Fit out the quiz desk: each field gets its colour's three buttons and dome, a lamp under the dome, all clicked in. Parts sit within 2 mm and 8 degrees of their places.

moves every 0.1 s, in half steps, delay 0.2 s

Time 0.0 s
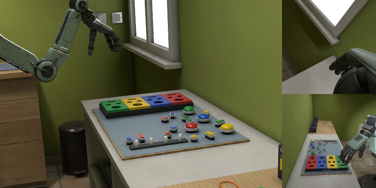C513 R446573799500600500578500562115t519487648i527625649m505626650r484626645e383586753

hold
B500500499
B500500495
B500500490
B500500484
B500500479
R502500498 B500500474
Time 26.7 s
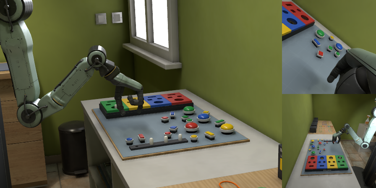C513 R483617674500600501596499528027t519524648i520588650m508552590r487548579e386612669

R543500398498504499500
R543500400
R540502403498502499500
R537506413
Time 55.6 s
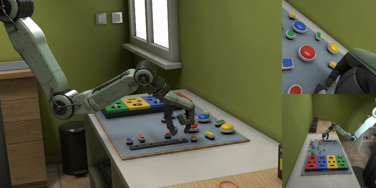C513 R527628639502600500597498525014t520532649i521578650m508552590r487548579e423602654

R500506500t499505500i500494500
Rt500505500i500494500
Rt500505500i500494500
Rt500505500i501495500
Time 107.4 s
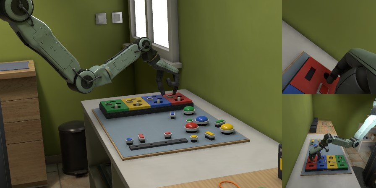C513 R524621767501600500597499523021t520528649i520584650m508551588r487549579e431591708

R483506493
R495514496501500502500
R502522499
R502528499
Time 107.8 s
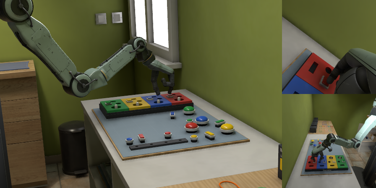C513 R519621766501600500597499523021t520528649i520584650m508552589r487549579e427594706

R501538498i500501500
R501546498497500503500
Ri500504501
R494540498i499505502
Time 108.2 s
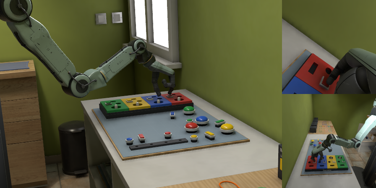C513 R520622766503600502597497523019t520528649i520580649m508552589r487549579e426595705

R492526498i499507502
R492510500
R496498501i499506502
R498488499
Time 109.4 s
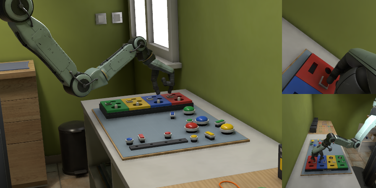C513 R519620765500600500597500523021t520528649i520584650m508553589r487549579e427594706

R539492434500496500500t500489500i500510500
R547496420500494500500t500489500i500510500
R551498413500490500500t500490500i500509500
R554500409500486500500
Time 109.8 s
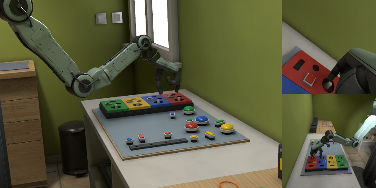C513 R526617754500600500597500525039t519516649i520596650m508553589r487549579e430594702

R554500409500484500500
R554500411500484500500
R552500411500482500500
R553500409500482500500
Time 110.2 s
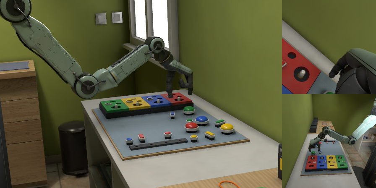C513 R538617735500600500593500536051t520508649i520603650m508553589r487549579e436593693

R553500409500482500500
R554500411500482500500
R554500411500484500500
R552498411501484498500
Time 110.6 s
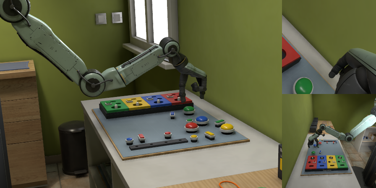C513 R549617715499600500587501549051t520508649i520603650m508553589r487549579e445589683

R552498411501484498500
R554502411500488500500
R551506413500490500500
R543516427
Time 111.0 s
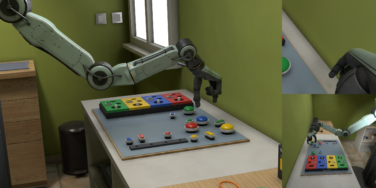C513 R561617695500600500581500559051t520508649i520603650m508553589r487549579e455580673

R535524443499498498500
R520526466
R508522488
R501514498
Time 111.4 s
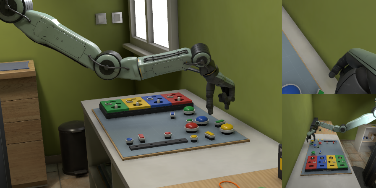C513 R570621680499600500578500562051t520508649i520603650m508553589r487549579e464569664

R500504500500500500500
hold
hold
R499508502t500501500
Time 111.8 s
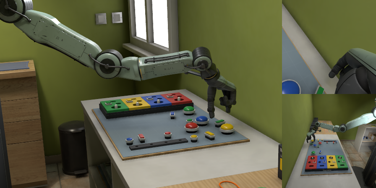C513 R571623679500600500578500562051t520508649i520603650m508553589r487549579e465567663

R499518502500498500500t500505500i500496500
R499526502
R500528500t500504500i500496500
R500528500501500498500t500504500i500496500
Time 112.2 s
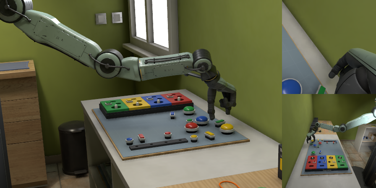C513 R571626680500600500578500563047t519511649i520601650m508553589r487549579e465567663

R498524499t500504500i500496500
R498518499t500504500i500496500
R500512500t500504500i500495500
Rt500504500i500495500
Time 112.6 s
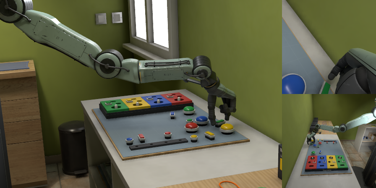C513 R571632679500600500578500563040t519516649i520596650m508553589r487549579e465567663

Rt500504500i500494500
Rt500504500i500494500
Rt500504500i500494500
Rt500504500i500494500
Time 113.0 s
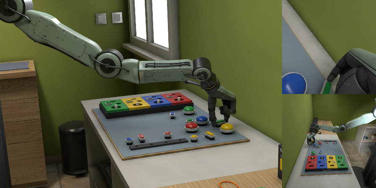C513 R571633679500600500578500563031t519521649i520589650m508553589r487549579e465567663

Rt500505500i500494500
Rt500502499i500496499
Rt501507499i501492498m500500498r500500499
R500498500t501512498i502488497m500500496r500500496
R499486502t501514497i502488497
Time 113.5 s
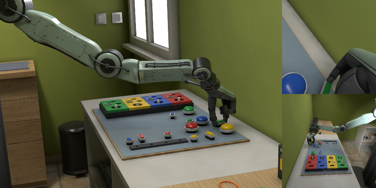C513 R571633679500600500578500563026t519523649i520584651m508553589r487549579e465567663

R495472503t501515497i502487497m500500496r500500496
R484458512m500500496r500500497
R472450519t501513498m500500496r500500497
R463452527m500500496r500501497
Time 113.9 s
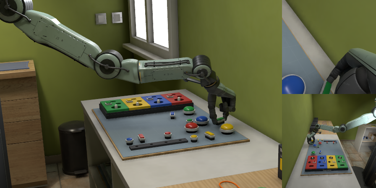C513 R570630680500600500578500563025t519525648i520583650m508553585r487549575e464568663

R451464534499502502500
R443476542499504502500t501514498m500500496r500501497
R434484550499506502500
R424490558499508502500m500501497r500501497
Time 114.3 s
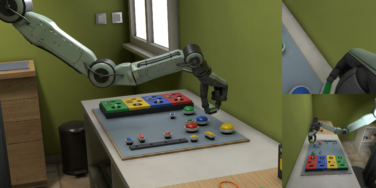C513 R562620685501600500578499563025t519524649i520583650m508553580r487549571e457578666

R414496561499510502500
R411500564501510502500
R409500566501510502500
R408502568499512502500
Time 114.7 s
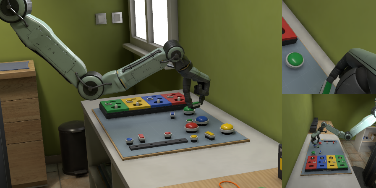C513 R546617697501600499582500558025t519525649i520583650m508554576r487551568e443591673

R408502568499512502500
R409502566499512502500
R409502566499514502500
R411502566501514502500
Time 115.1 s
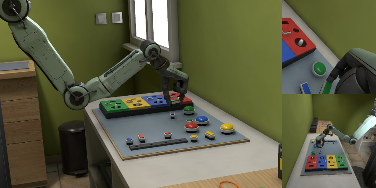C513 R526617712501600500587499550025t519525649i520583650m508554576r487551567e427601679

R410500568501512502500
R411500566499512502500
R411500566499512502500
R409502566499512502500
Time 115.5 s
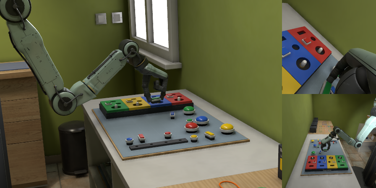C513 R506617726501600500591500541025t519525649i520583650m508554576r487551567e413606683

R409502564499510502500
R409500566501510502500
R411500566502508501500
R411502564499506502500
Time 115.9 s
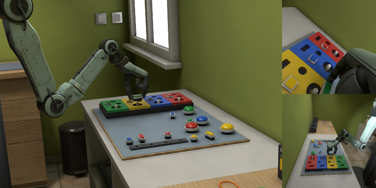C513 R486617741500600499595500532025t519525649i520583650m508554576r487551567e401609685

R416502562499506502500
R424504556
R440508545
R463514527
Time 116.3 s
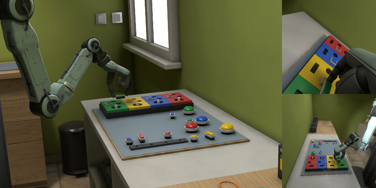C513 R466617755501600499597500526025t519525649i520583650m508554576r487551567e394610688

R484516512
R495510505
hold
hold
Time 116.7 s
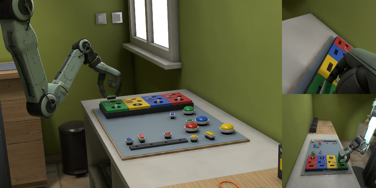C513 R457620762500600499597500526025t519525649i520583650m508554576r487551567e391610689

R500504500500502500500
R502508501
R502510501500502500500
R501510498
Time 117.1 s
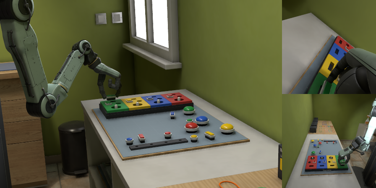C513 R457621762500600499597500525025t519525649i520583650m508554576r487551567e391610689

R500508500
R500506500
R500506500
R500506500
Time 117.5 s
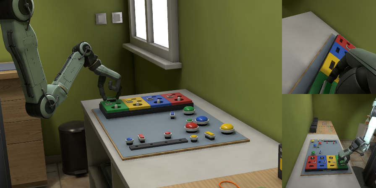C513 R457623762500600499597500525025t519525649i520583650m508554576r487551567e391611688

R500504500
hold
Rt502514498r500501500
hold
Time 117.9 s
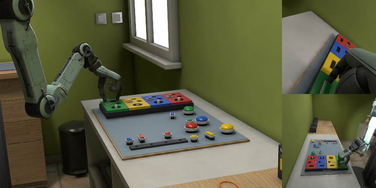C513 R457624762500600500597500525025t519525649i520583650m508554576r487551567e390611687

Rt502510498i501490498
Rt500503499i500497499
R500502500t499500500i500501500r500499500
Rt499500500
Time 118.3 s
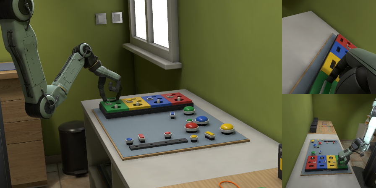C513 R457624762500600500597500525026t520524649i520583650m508554576r487552567e390611687

Rt500499500
Ri500501500
Rt500497500i500503500
Rt500495500i500508500m500499504r500499503
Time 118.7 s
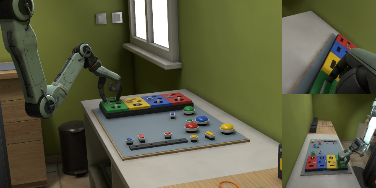C513 R457624762500600500597500525028t519522649i520585650m508554576r487551567e390611687

Rt500496500i500506500m500499507r500499506
Rt500499500m500500507r500498509
Rt500501500m500500507r500499507
R500498500m500500506r500499505
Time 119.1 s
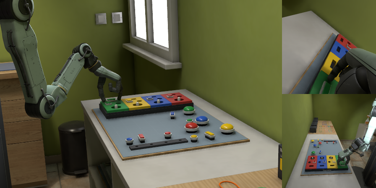C513 R457624762500600500597500525035t519518649i520592650m508553581r487549572e390611687

R500488500m500500505r500500503
R496478499
R481480495
R466486488
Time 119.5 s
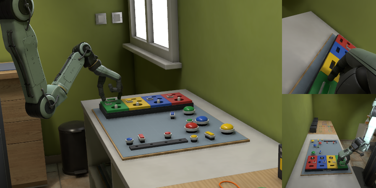C513 R457623762500600500597500525034t519519649i520592650m508553589r487548579e391611687

R456492486
R458498488502500501500
R475506493
R495514496
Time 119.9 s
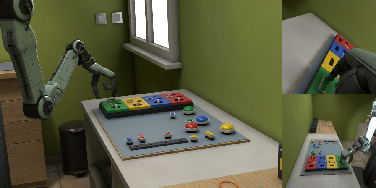C513 R449620760500600500597500525034t519519649i520592650m508553589r487548579e388611686

R502522501
R502526501i499500500
R501536498i499502501
R501542498i500503501
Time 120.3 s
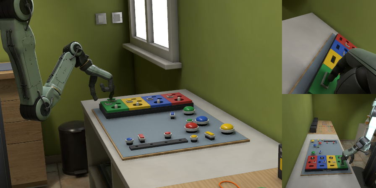C513 R448622759501600502597498524034t519519649i520591649m508553589r487548579e386612683

R501542498i500504501
R499538498i500505501
R499524498i500506502
R496508499i500507502
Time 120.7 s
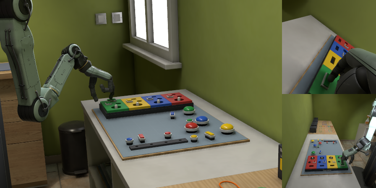C513 R448622759505600504597495524033t519519649i519589649m508553589r487548579e385612680

R498496499
R500486500i500506501
R500486500
Ri500498500
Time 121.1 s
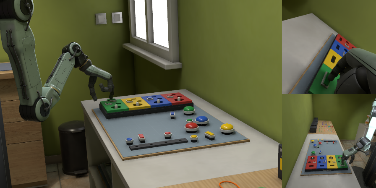C513 R447621759501600501597498525036t519519649i519595651m508553589r487548579e386612682

Ri500496499
hold
R502498499
R508490492
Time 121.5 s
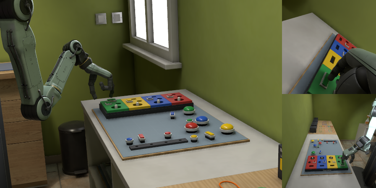C513 R447620759500600501597500525035t519519649i520593650m508553589r487548579e387612684

R517484482
R536486460
R557492439
R569496424
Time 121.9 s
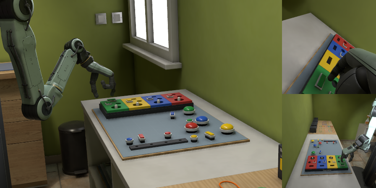C513 R450617756500600501597500525035t519519649i520593650m508553589r487548579e388611684

R575500419498498499500
R577500420498496499500
R575500419
R575500419501496498500
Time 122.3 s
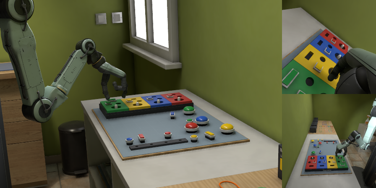C513 R466617740499600500597501526035t519519649i520593650m508553589r487548579e389612680

R577500420
R577500420499496498500
R575500419498496499500
R575500419498496499500
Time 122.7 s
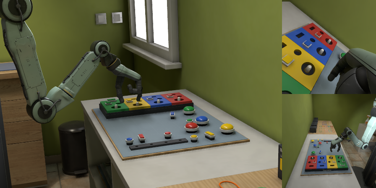C513 R482617722499600501596500529035t519519649i520593650m508553589r487548579e393612677

R576500422499496498500
R577500420499496498500
R575500419498496499500
R575500419500496500500
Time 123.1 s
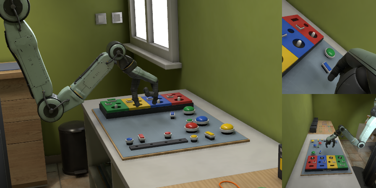C513 R499617704499600500595501533035t519519649i520593650m508553589r487548579e403610675

R574500421501496498500
R575498419499496498500
R575498419498496499500
R575500419498496499500
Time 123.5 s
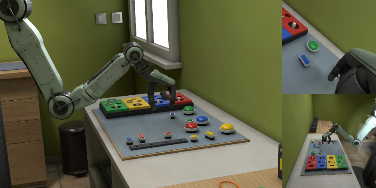C513 R516617686499600500593501536035t519519649i520593650m508553589r487548579e416606671

R576500422499496498500
R576500422501496498500
R574500421
R575500419499498498500
